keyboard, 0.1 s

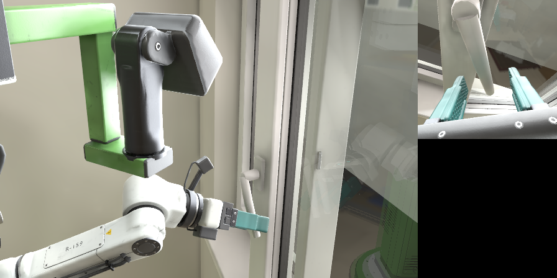R 85 439 707, 88 38 28, 44 -42 -79, 63. Camera 1524, 0 35 94, 100 0 0

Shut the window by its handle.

> d1 f1 s1 x40
